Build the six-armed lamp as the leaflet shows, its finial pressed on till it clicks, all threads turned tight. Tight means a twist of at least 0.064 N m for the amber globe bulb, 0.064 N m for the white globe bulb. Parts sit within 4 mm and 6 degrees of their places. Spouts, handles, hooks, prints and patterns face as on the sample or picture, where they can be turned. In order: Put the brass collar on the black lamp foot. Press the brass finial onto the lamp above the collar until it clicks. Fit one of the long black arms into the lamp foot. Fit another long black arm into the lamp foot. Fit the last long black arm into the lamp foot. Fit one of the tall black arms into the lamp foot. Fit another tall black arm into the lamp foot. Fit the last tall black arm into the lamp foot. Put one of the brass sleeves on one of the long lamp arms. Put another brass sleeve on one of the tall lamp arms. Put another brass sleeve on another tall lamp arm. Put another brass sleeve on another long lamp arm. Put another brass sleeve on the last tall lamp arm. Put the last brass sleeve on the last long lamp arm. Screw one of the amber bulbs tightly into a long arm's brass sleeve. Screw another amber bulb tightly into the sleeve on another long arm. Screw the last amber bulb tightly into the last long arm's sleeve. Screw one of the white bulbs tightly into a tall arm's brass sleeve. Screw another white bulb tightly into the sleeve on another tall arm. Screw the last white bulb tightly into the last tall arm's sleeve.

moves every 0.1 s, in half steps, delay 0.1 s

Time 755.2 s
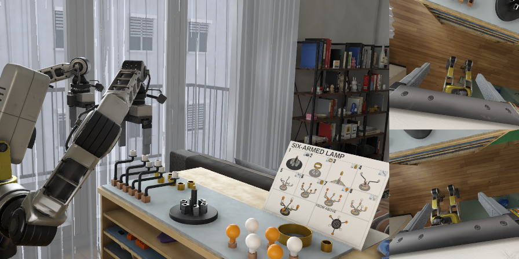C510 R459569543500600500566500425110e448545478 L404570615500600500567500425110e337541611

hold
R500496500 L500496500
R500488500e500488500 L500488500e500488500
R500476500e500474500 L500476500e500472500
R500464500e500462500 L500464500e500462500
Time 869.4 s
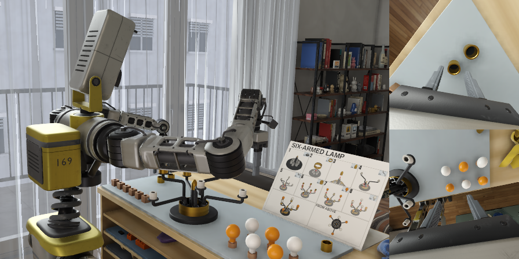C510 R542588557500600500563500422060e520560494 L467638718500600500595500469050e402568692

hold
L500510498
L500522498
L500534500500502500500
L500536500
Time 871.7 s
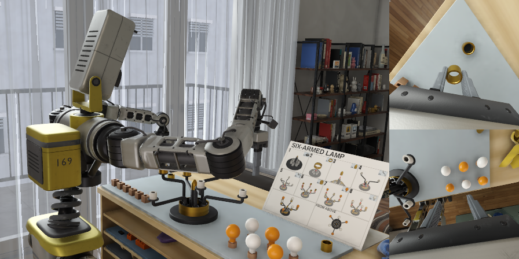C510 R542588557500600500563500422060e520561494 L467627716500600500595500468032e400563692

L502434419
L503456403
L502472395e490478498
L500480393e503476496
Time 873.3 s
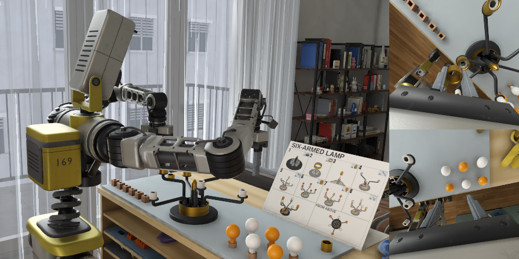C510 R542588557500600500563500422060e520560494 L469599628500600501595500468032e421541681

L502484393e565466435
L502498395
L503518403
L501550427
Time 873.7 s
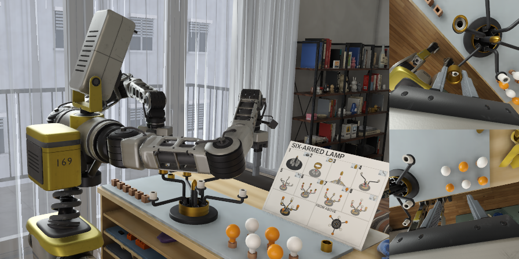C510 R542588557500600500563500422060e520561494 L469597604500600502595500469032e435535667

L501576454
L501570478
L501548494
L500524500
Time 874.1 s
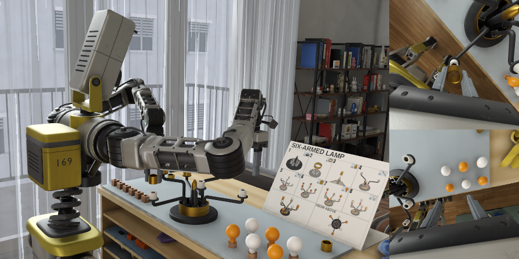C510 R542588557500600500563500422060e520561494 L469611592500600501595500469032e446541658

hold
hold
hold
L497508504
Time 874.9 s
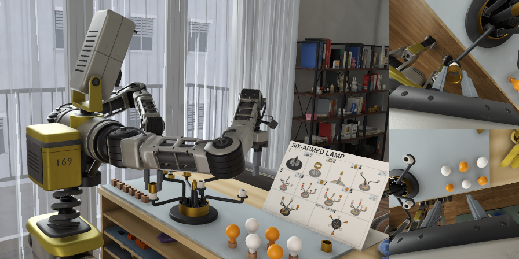C510 R542588557500600500563500422060e520561494 L469616593501600500595500468032e446543659

L500524500
L500524500
L500522500
L500514500
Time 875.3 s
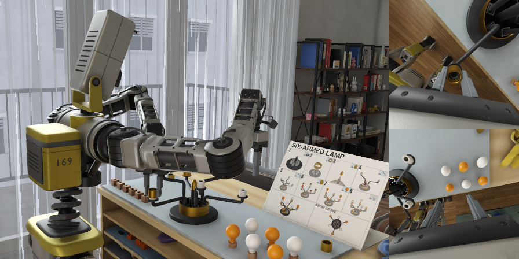C510 R542588557500600500563500422060e520561494 L469622593500600500595500468032e447546659

hold
hold
L500498500500500500512
hold
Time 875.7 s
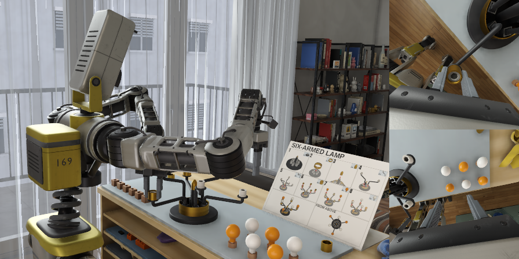C510 R542588557500600500563500422060e520561494 L469623593501600500595500468044e447546659

hold
hold
L500484500
L500462500
L500434500e483460503
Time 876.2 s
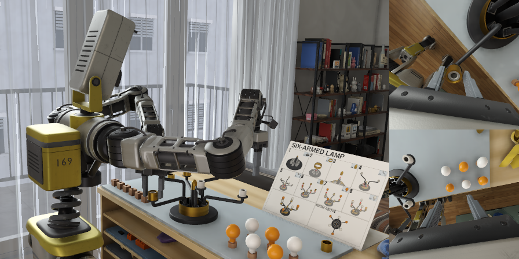C510 R542588557500600500563500422060e520561494 L469621593501600500595500468044e447546659

L500410502
L502402512502500498500
L502408529502502498506
L503434557504504499500
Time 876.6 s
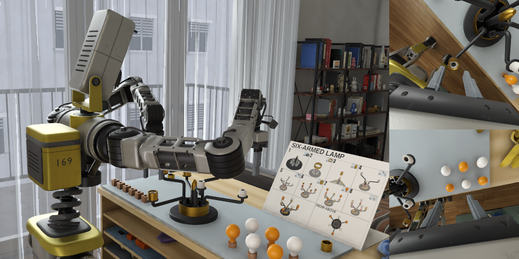C510 R542588557500600500563500422060e520560494 L469603594501600501595499468044e442536660

L506466582506504499500
L507496598506504499500
L508518604508506499500
L506526606509506497500
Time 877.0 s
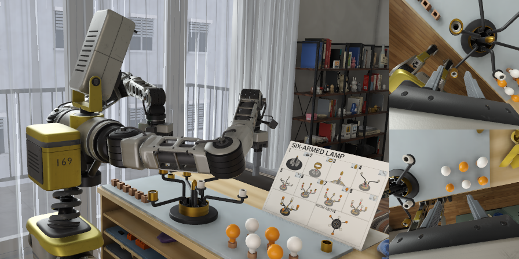C510 R542588557500600500563500422060e520560494 L470594611503600504594499465050e432535670

L506526604509506497500e444518546
L508526604509506497500
L508526604509506497500
L508526604507506497500
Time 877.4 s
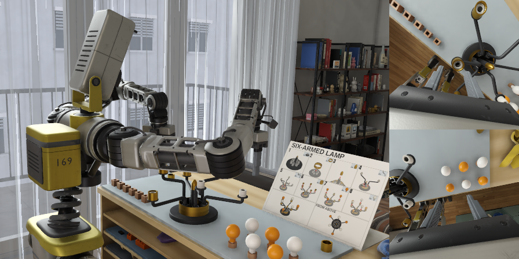C510 R542588557500600500563500422060e520560494 L472600634505599510592499461050e420540681

L508524604507506497500
L506524604509506497500
L506526604509504495500
L508526604509504495500
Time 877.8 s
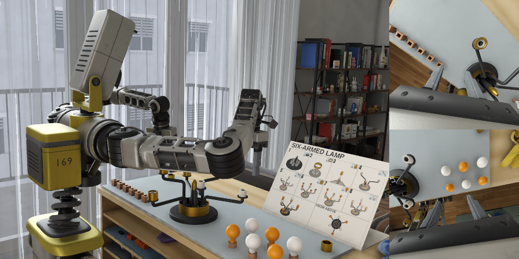C510 R542588557500600500563500422060e520560494 L474605657507599515590500456050e409546688

L508524604509506497500
L508524602507506497500e470516510
L508526602507506497500e472514508
L508524604509506495500e477514507
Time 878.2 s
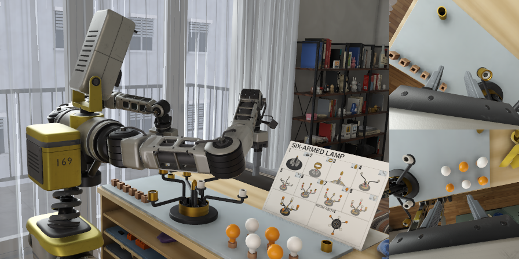C510 R542588557500600500563500422060e520560494 L475612684511597520588500452050e399552691

L508524604509506495500
L508524604507506495500
L508526604507506495500
L507534600507506495500
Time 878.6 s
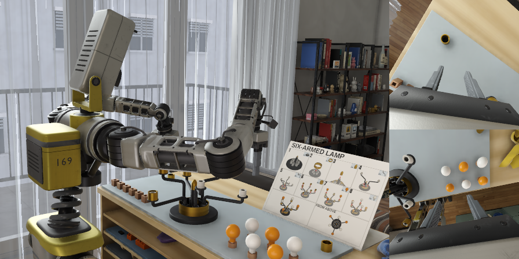C510 R542588557500600500563500422060e520560494 L477617704515596524586500449050e397555692

L506544592507504497500
L507562574507504497500
L508574554505504497500
L506566529
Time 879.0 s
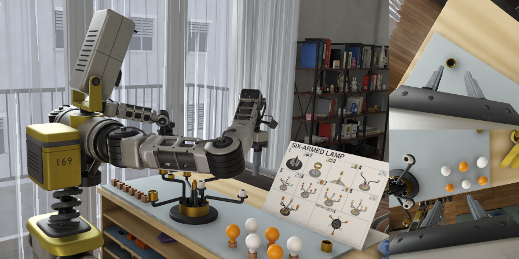C510 R542588557500600500563500422060e520560494 L478629726518594528584500445050e401564692

L503546509
L502522500
hold
hold
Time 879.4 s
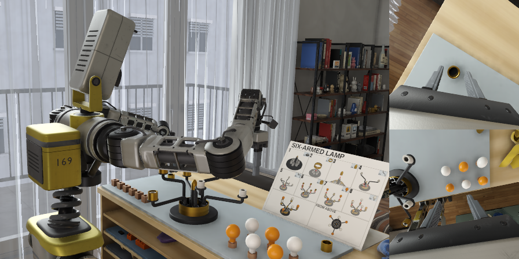C510 R542588557500600500563500422060e520560494 L479637728519594528583500445050e402567692

L500500498
hold
L500506500
L500516498
L500528498
L502534500
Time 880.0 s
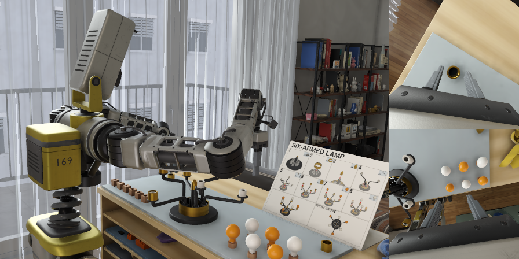C510 R542588557500600500563500422060e520560494 L479639728519594528583500445050e402567692

L500534500502498500500
L500526498
L500516498500500500500
L500508500
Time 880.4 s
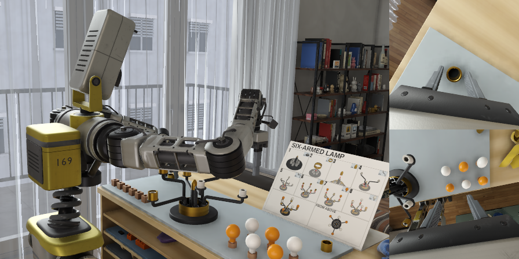C510 R542588557500600500563500422060e520560494 L479646728519594529584500445050e404571691

hold
hold
L500498500500500500460
L500498500500500500460
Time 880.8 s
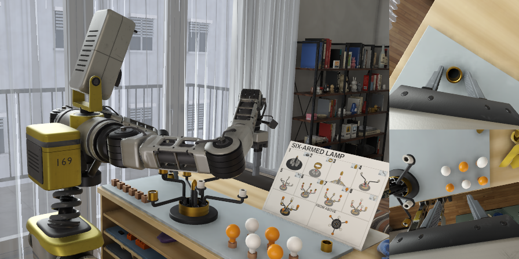C510 R542588557500600500563500422060e520560494 L479647728519594529584500445038e404571691

L500500500500500500462
hold
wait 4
L500482500
L500462500
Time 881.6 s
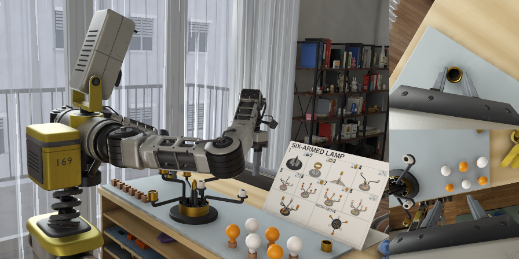C510 R542588557500600500563500422060e520560494 L479646728519594529584500445032e404570691

L500432498e487462504
L502412490500502500500
L506406473500506500500
L512414451500512502500
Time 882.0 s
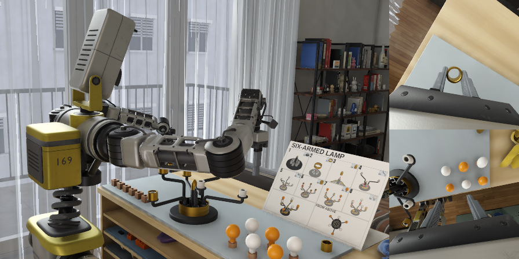C510 R542588557500600500563500422060e520560494 L480628725520594529582500443032e400562692

L517434428500516502500
L522458408500520500500
L524474400500522500500
L524482396498522500500
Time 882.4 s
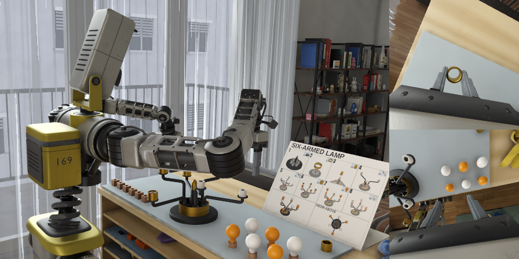C510 R542588557500600500563500422060e520560494 L483618709523594527575501434032e399557692

L524486396498522500500e521484493
L524486396500524500500
L524484394500524500500
L524484394498524500500
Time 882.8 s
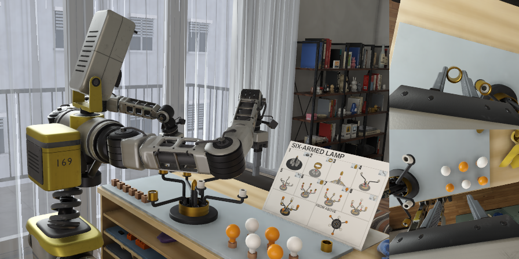C510 R542588557500600500563500422060e520561494 L489614683528594522560501420032e405553690

L524486396498522502500
L524486396500522502500
L524486396500524500500
L524486396500524500500e553482474
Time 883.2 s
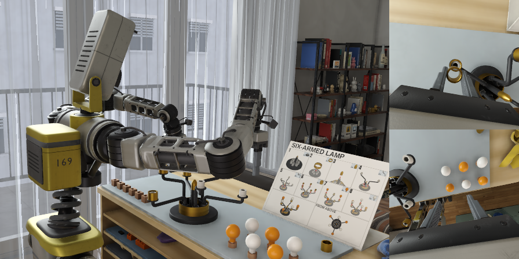C510 R542588557500600500563500422060e520561494 L495611660530594516545501411032e415551686

L524484396500522500500e558482468
L524484396500522500500e556484466
L522486396498524500500e556490462
L524484396498524500500e557488456
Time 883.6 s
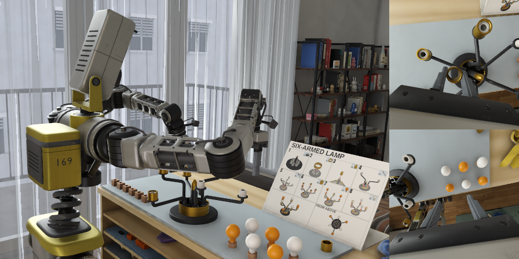C510 R542588557500600500563500422060e520560494 L499608640532594512531501405032e425548681

L524484396500522500500
L524486396500522500500
L524486396500524498500
L522484396500524498500
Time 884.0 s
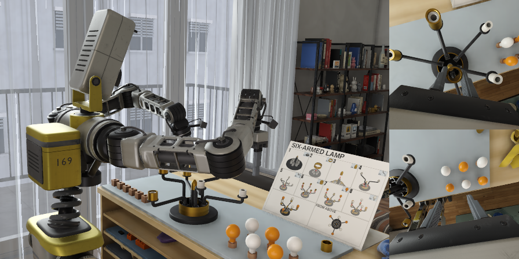C510 R542588557500600500563500422060e520560494 L505604613534594505511501401032e441545666

L522484398498522500500
L521486406498520500500
L517490428500516500500
L509492453500510500500
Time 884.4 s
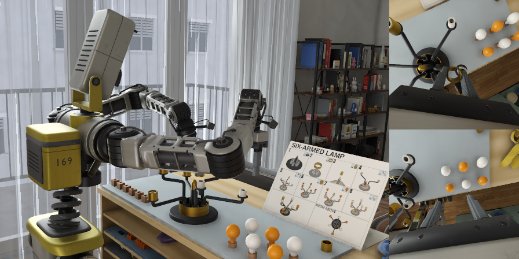C510 R542588557500600500563500422060e520560494 L509601595534594500497501400032e449544656

L503496478498506500500
hold
hold
hold
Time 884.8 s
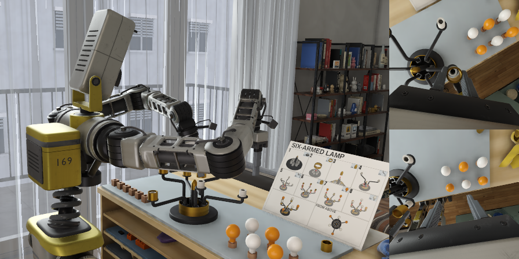C510 R542588557500600500563500422060e520560494 L510600591534594498494500400032e451545651

L500508500
L500518502500498500500
L500520502
L500518500
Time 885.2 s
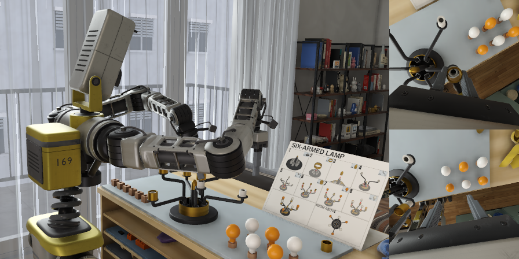C510 R542588557500600500563500422060e520560494 L510603591534594498494500400032e451545652

L500520500
L500524500
L500524500
L500522500
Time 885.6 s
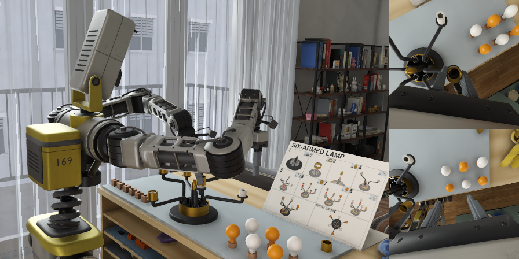C510 R542588557500600500563500422060e520560494 L510608591534594498495500400032e452548652

L500514500
hold
hold
L500500500500500500512
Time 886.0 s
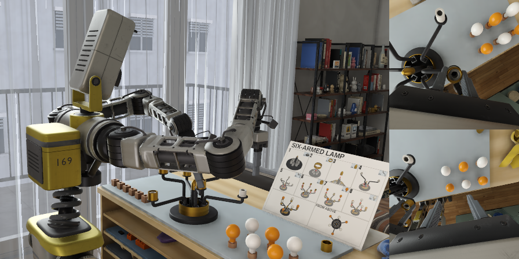C510 R542588557500600500563500422060e520560494 L510610591534594498494500400032e452549652

hold
hold
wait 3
R514510500500502498490 L500482500
R532524501503506496500 L500462502
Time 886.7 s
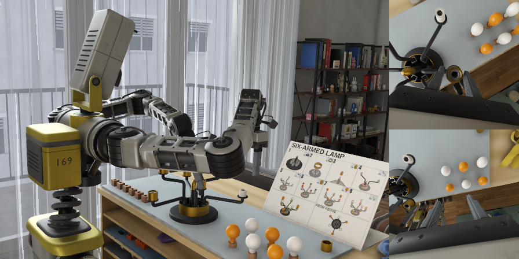C510 R542588557501600500563500422060e520561494 L510610591534594498494500400044e452548652

R557544501505512495500 L495444509500498500500
R577560500507516491500 L487438520500494502500
R587566499508518489500 L469456546499486504500
R589568500508520487500 L451480571499478508500
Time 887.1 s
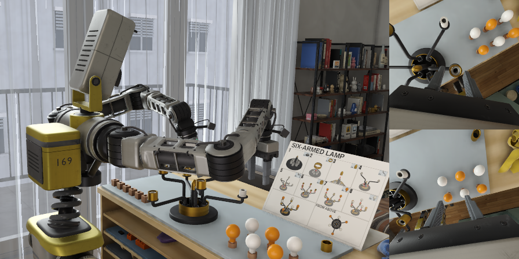C510 R554597557505600503557500418050e520563494 L508599593534594499497500400044e450544654

R589568502506520487500 L442490588499472508500
R591568500506518487500 L437492591501470508516
R591568498506518485500 L435494593500470510500e434486561
R591568500506518485500e514512528 L435494593498472510500
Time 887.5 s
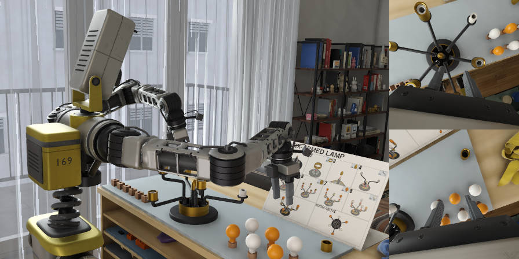C510 R576614557515599507542500409050e522568499 L494595613528596505519500402058e435540670

R591566500506518487500e515514537 L433492593498472510500
R591564500504520484500 L433492593496470510500
R589566500504520484500 L435492593496470510500
R583562499504518486500 L435494593496470510500
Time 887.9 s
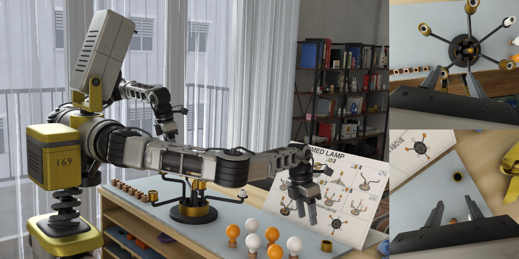C510 R596628557526596508529500404050e526573509 L480593634520598508540499408060e417541683

R565548500502512488500 L435494591496472510500
R542530500501508492500 L435492591496472510500e411510529
R520514501 L435492591496470510500e412510521
R506504501500502498500 L436492589497470508500e415516515
